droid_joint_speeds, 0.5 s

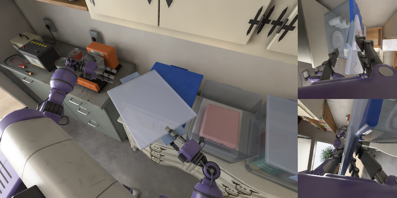R joints -2 25 1 120 -75 59 19, 394 -70 281, 36 93 0, 0 0 -100, 21. L joints 38 55 4 52 -66 95 5, 579 401 302, 29 -88 -39, 14 -36 92, 60. Torso joints 544. Camera 91 -134 981, 51 28 -81, 44 -90 -4

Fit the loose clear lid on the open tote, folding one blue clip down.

[0.00, 0.00, 0.00, 0.00, 0.00, 0.00, 0.00, 1.00, 0.31, 0.06, -0.35, 0.08, -0.42, -0.27, 0.36, 0.53, 0.000]
